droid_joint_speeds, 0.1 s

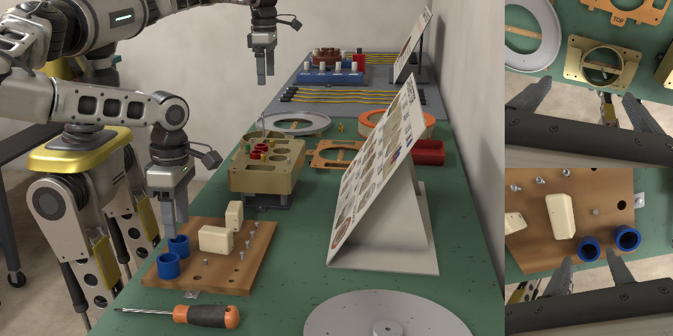R joints 68 77 -91 123 -107 74 -132, 328 -313 78, 0 0 -100, 2 -100 0, 52. L joints 109 77 -108 122 -86 88 -135, 354 323 213, 1 0 -100, 2 -100 0, 110. Torso joints 471. Base. Camera 694 -1163 529, -24 90 -36, 97 24 -4

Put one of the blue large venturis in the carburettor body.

[-0.15, -0.10, -0.07, -0.12, -0.16, -0.16, 0.04, 0.53, 0.00, 0.01, 0.00, 0.00, 0.00, 0.00, 0.00, 0.00, 0.000, 0.000, 0.000, 0.00]
